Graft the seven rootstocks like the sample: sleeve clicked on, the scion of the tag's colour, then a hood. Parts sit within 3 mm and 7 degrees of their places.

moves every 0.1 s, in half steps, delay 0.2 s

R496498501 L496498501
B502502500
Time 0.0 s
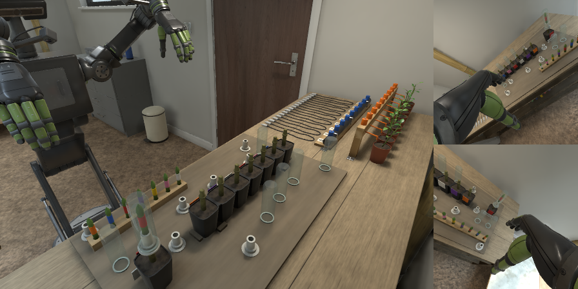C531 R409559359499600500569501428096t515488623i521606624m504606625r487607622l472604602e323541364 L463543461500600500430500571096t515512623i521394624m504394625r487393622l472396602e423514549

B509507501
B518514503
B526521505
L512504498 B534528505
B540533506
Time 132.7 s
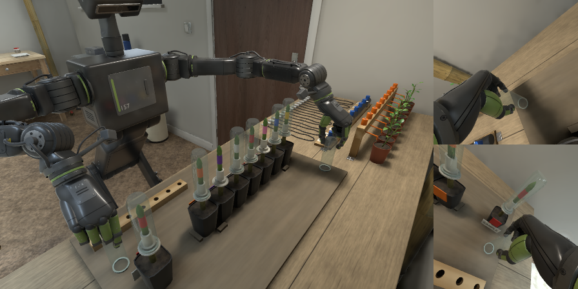C531 R443606331500600500574500432021t515521625i515570626m507544574r490540566l479539559e348556352 L591605416501600501427500568019t515478625i515430626m507456574r490460566l479461560e530560495

Rm500500497r500500497 Lm500500497r500500497
R498494502m500500497r500500497l501501498 L496494503m500500497r500500497l501499498
R498478502m500500497l500501498e504490499 L496478503500502500500
R498454502500498500500e502484500 L498454502m500500497r500499498l500499498
R501426504500496500500m500500498r500501498l500501498e508480499 L498424502500504500500
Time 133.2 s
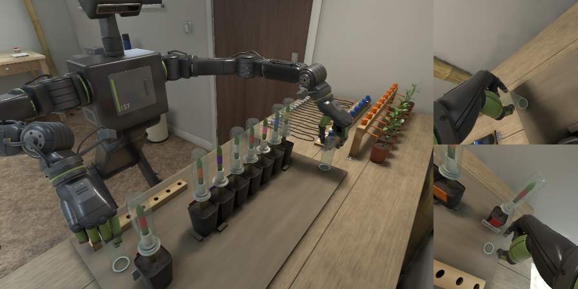C531 R443605330499600500574500432020t515522625i516570626m507544569r490540562l479540556e348556352 L591604416501600501427500568019t515478624i515431625m507456569r490460561l479460556e530560496

R503406504500496500500e512474498 L496404501500506500500
R509398507500494500500e520466497 L490396501500506500500r499499499l500500499
R516396514500492500500e527466494 L482394499500506500500
R525400519500490500500e539464492 L471396498500510500500
R534404523500490502500e548456493 L461402496500512500500
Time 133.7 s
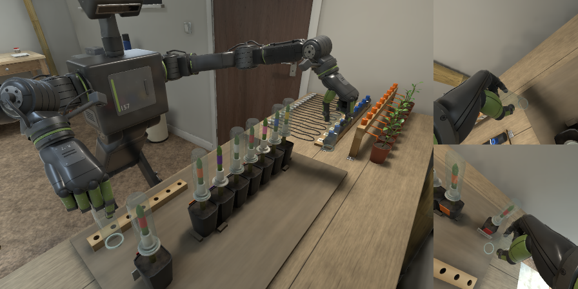C531 R444586331500600500576500435020t515522625i515570626m507544567r490541559l479541553e349550352 L590585416501600501429500571019t515478624i515431625m507456566r490459560l479460554e529551493

R545410530500488502500 L449408493500514500500
R554416539500486500500 L438414491500516500500
R563430543500484500500 L430426490500518500500
R569436547498484498500 L419434487500518500500
R574444548498484498500 L413442486500520500500e493474505
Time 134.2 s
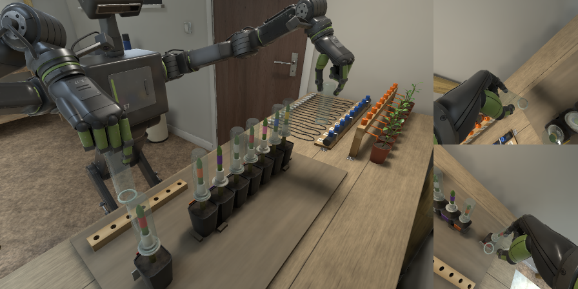C531 R456559339499600500583501445020t515522625i515570626m507544567r490541559l479541553e363539351 L577557413502600501439500579019t515478624i515431625m507456566r490459559l479460554e526539492

R576448550500482500500 L409446485500522500500e491474505
R576452552500482500500 L407452485500522500500e492476499
R576454552500482500500 L407458483500522502500e489480495
R578456551500480498500 L407468483498520502500
R578462551500480498500 L411484485500520500500
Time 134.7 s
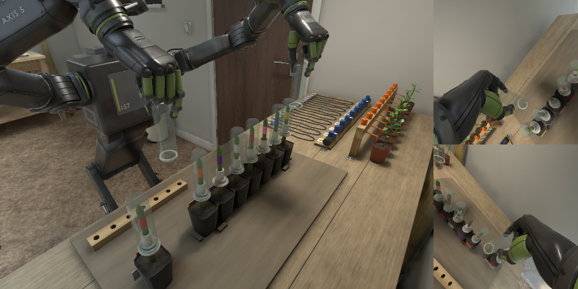C531 R477545352499600500591501459020t515522625i515570626m507544567r490541559l479541553e384528353 L553543408502600501456500590019t515478624i515431625m507456566r490459559l479460554e524532494

R574478550500482498500 L430508488500516500500
R567498545500486500500e565490527 L450530493500512502500
R551522533500488500500 L473536498500508502500
R534540523500490498500 L490530499
R514542510 L496516501
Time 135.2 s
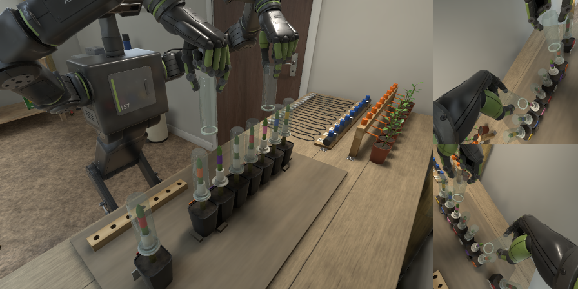C531 R497540365499600500597501475020t515522625i515570626m507544567r490541559l479541553e404522361 L534544404502600501470500595019t515478624i515431625m507456566r490459559l479460554e524532494

R501532504
R496516501t502507499i500494499
L496498501t502491499
hold
hold
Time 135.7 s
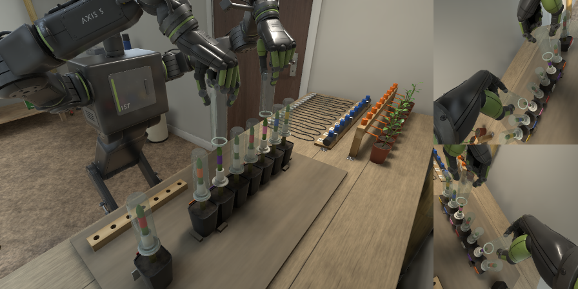C531 R501548367500600500598500478020t516522625i515570626m507544567r490541559l479541553e407526360 L534548404501600500470500596019t515478624i515431625m507456566r490459559l479460554e525534495

hold
R496498501t499506499
hold
hold
Lt500492499
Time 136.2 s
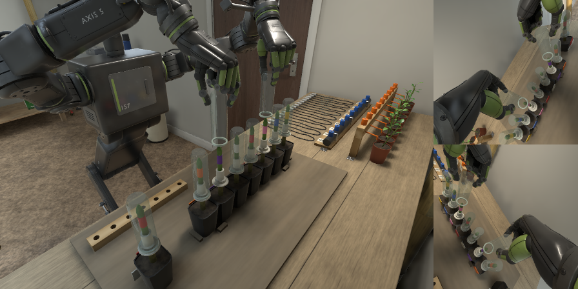C531 R501548367500600500598500478020t516522625i515570626m507544567r490541559l479541553e407526360 L534548404501600500470500596019t516477625i515431625m507456566r490459559l479460554e525534495

hold
hold
R496498501
hold
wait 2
R498516502 L498514500
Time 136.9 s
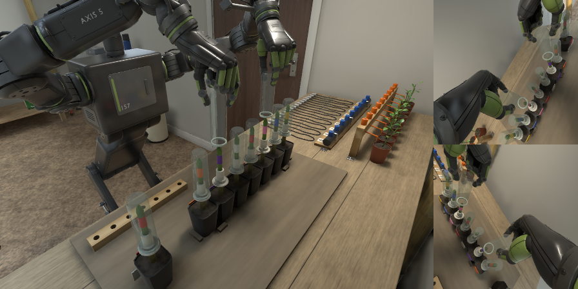C531 R501548367500600500598500478020t516522625i515570626m507544567r490541559l479541553e406526359 L534548404501600500470500596019t516478625i515431625m507456566r490459559l479460554e525534495

R498534502 L498534500
R498558500 L498556502
R498572502e490528483 L498572502t499491498
R498576502e492528485 L498574500
R498568500e494530487 L498566500
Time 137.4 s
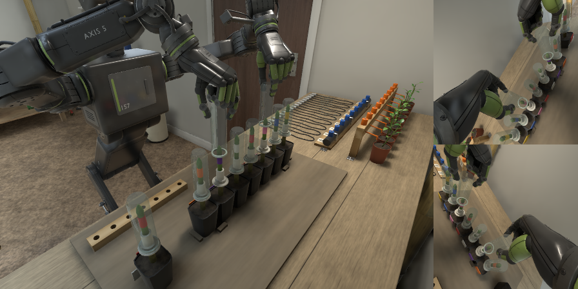C531 R501556367500600500598500478020t516522625i515570626m507544567r490541559l479541553e405530357 L534555404501600501471500596019t516478625i515431625m507456566r490459559l479460554e527538497

R496554501 L498552500
R496540503 L498540502e503514510
R498526502 L496526503
R498518500 L498516502
R498510500 L498512500
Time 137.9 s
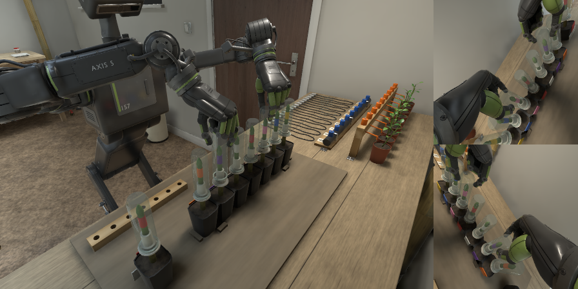C531 R501573367500600500598500478020t516522625i515570626m507544567r490541559l479541553e403537354 L534572404501600501471500596019t514477625i515431625m507456566r490459559l479460554e529546500

R498508502 L498508500
R498504502
R496500501 L498500502
hold
hold
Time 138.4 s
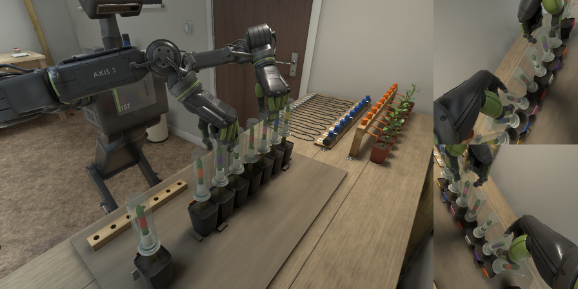C531 R501577367500600500598500478020t516522625i515570626m507544567r490541559l479541553e403539353 L534576404501600500471500596019t514477625i515431625m507456566r490459559l479460554e529547501

R498498500t499505499i501495499 L498496500t501494499i501506499
R498494500t499502500i500498500 L498492500t500498500i500502500
R498484500t500499500i500501500 L498480500t500501500i500499500
R496468503t501497500i500503500 L496464503t500503500i500497500
R492444501t501495500i500505500 L495436507t500505500i500495500
R486420500t500490500i500511500m500500503r500500502l500499502 L496410515t500510500i500489500m500500504r500500502l500500502
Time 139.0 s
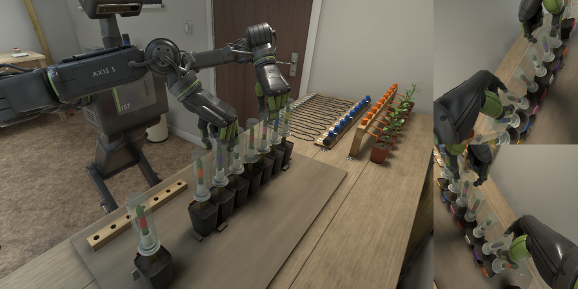C531 R501575367499600500598501478021t515522625i515571626m507544567r490541559l479541553e403538354 L534574404501600501471500596020t514478625i515430626m507456566r490459559l479460554e529547501

R475406497t499493500i500508500m500500505r500500503l500500503e490460512 L496398531t500507500i500492500m500500506r500500503l500500503
R461408496t499496500m500500506r500500504e479458509 L495404547m500500506r500500504l500500503
R440420490l500500503 L496426569t501501500m500500504r500499503
R422440489i500499500m499500503r500500502 L496452587r500500502l500500502
R409464485r500500502 L496482602m500500502r500500502
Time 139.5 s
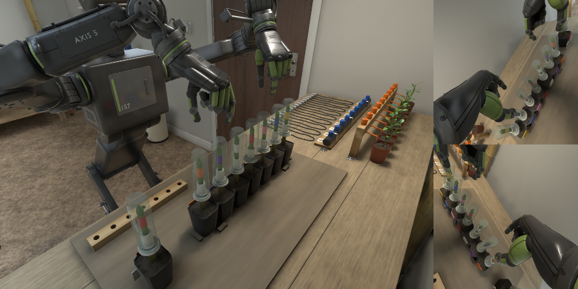C531 R496555366500600500598500478035t515513625i515581626m507544571r490541562l478541556e400529356 L534552410501600500470500596034t514487625i515419626m507456572r490459562l478460556e527537502

R403486484l500500501 L495508604e497520591
R403506484 L496532587500500500500
R405520483r500499501l500499501e413526488 L497548565r500501501l501501501
R423536485e424528493 L497548537
R442546490 L498540514
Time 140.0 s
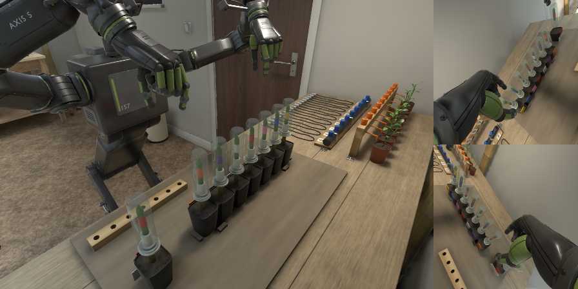C531 R472548362500600500598500478034t515513625i515580626m506544574r490541565l478540558e380531352 L533550435501600500470501595034t515487625i515419626m507456574r490459565l478460558e526541524

R467546495l501500501 L499524504
R486534498l501500501
R496518501
hold
R498498502
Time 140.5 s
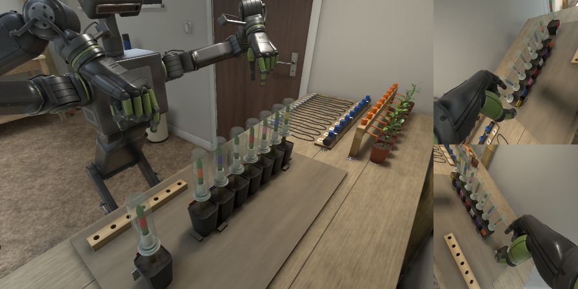C531 R459558360500600500598500478034t515513625i515580626m506544574r490540566l479539559e366538350 L533559440501600500471500596034t515487625i515419626m507456574r490460566l479461559e525546531

hold
L498498500
hold
hold
hold
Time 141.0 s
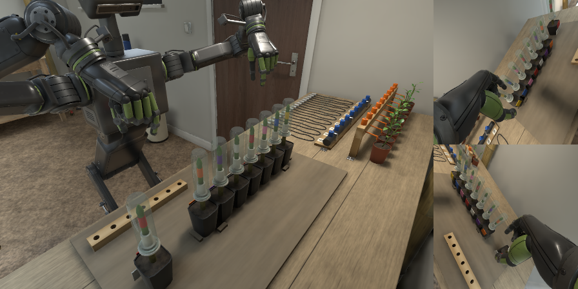C531 R459559359500600500598500478034t515513625i515580626m506544574r490540566l479539560e366539350 L533559440501600500471500596034t515487625i515419626m507456574r490460566l479461559e525546531

hold
hold
hold
hold
hold
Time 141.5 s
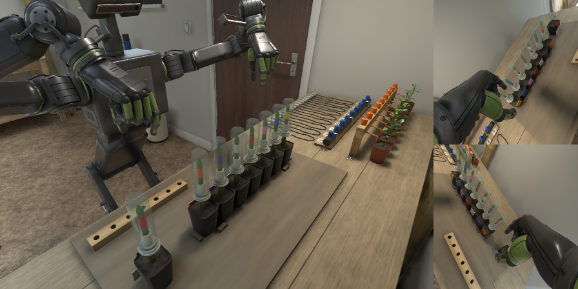C531 R459559359499600500598501478034t515513625i515580626m506544574r490540566l479539560e366539350 L533559440501600500471500596034t515487625i515419626m507456574r490460566l479461559e525546531

done
